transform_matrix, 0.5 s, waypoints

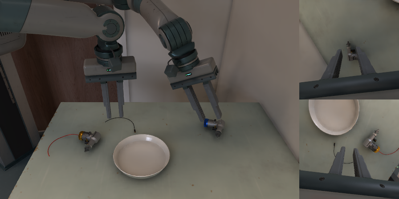R 685 24 93, -1 0 -100, -71 -70 0, 23. L 912 189 79, 46 10 -88, -86 -19 -47, 40. Camera 1088 -371 516, -48 68 -56, 82 58 0
right matrix: 0.700 -0.714 -0.006 0.685 -0.714 -0.700 0.000 0.024 -0.004 0.004 -1.000 0.093; gripper: 0.023
left matrix: 0.213 -0.862 0.459 0.912 -0.977 -0.188 0.099 0.189 0.001 -0.470 -0.883 0.079; gripper: 0.040

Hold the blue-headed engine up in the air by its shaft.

right matrix: 0.700 -0.714 -0.006 0.685 -0.714 -0.700 0.000 0.023 -0.004 0.004 -1.000 0.092
left matrix: 0.214 -0.861 0.461 0.927 -0.977 -0.189 0.099 0.193 0.002 -0.472 -0.882 0.054; gripper: 0.027
